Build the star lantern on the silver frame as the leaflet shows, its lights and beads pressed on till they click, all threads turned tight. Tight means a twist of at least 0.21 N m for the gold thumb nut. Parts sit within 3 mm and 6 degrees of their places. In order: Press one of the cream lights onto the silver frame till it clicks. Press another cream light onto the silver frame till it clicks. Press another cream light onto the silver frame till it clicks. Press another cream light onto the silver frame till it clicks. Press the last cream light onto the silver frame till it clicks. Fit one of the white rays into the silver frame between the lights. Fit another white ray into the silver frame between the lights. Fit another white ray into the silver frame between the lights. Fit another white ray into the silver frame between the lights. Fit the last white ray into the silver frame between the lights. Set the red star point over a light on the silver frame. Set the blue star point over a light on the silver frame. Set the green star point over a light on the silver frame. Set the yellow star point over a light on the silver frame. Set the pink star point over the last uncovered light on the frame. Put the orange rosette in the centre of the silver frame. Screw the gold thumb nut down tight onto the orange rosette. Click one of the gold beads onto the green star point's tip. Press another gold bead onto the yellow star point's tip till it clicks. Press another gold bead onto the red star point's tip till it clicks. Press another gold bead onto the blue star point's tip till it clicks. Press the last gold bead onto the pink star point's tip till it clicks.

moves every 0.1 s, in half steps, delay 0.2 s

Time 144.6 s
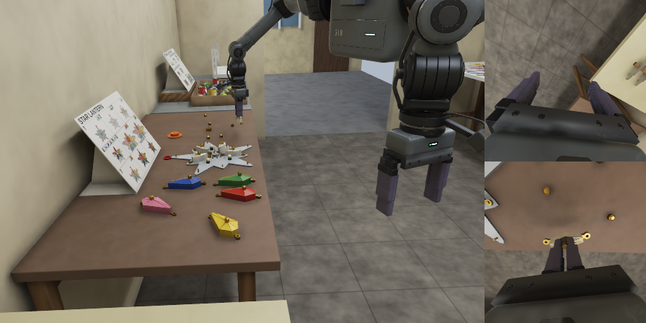C523 R490610652500600500476500597011e546491650 L568576382500600500407500463094e631469374

R474500375
R474500375
R474500377498498498500
R474500377498496498500
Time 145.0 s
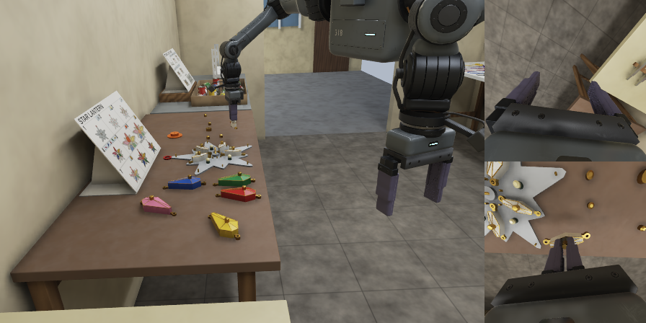C523 R484609624500600501474499597011e537493648 L568576382500600500407500463094e631469374

R474500377500496500500
R474500375
R476502376500498500500
R474502379e418522441
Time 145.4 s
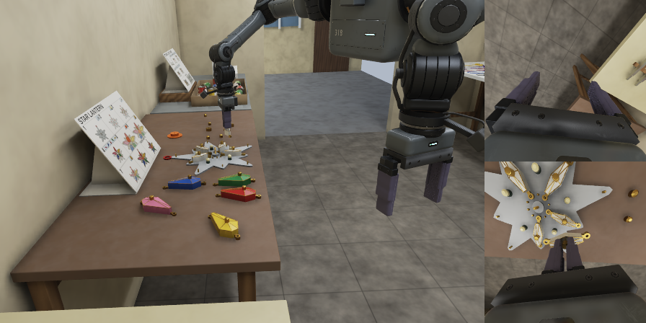C523 R478609597500600500472500596011e522499640 L568576382500600500407500463094e631469374

R476514388500498500500e421522435
R479524404e432524435
R491528437500498500500
R495524470
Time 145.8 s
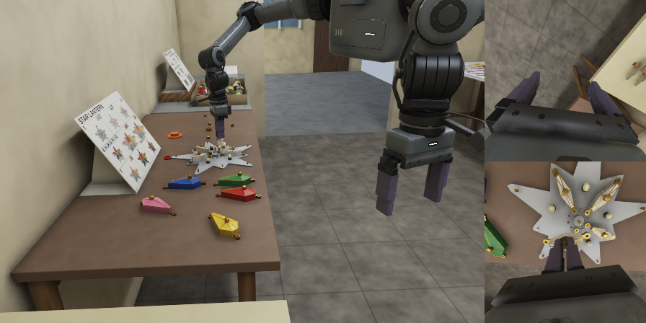C523 R474611574500600500471500596011e508503630 L568576381500600500407500463094e631469374

R498514490
hold
hold
hold
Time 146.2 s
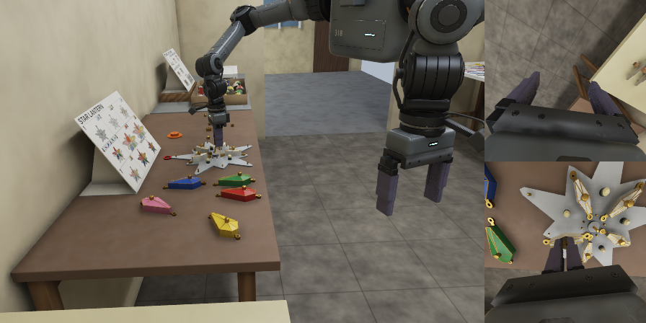C523 R473615568500600500470500595011e502506623 L568576382500600500407500463094e631469374

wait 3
R500504500
R500512500
R500524498
R500532498
R500532502
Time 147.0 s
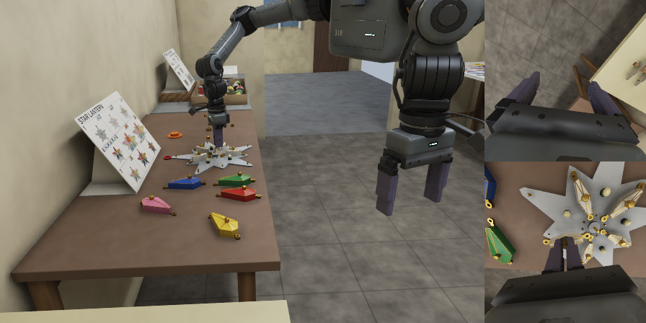C523 R472617568500600500470500595011e501508622 L568576382500600500407500463094e631469374

R500526502
R500520500
R502516500
R500512500
